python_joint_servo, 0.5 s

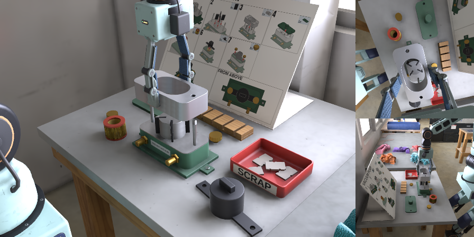R joints -20 5 -19 117 2 58 -91, 411 6 154, 0 0 -100, 100 0 0, 75. Torso joints 279. Camera -55 -538 513, 57 64 -51, 73 -68 -5
arm.servo_j([-0.341, 0.093, -0.339, 2.038, 0.033, 1.016, -1.584])
arm.gripper.move(0.075)
torso.move(0.279)

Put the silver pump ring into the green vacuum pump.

arm.servo_j([-0.334, 0.097, -0.342, 2.056, 0.036, 0.993, -1.594])
arm.gripper.move(0.064)
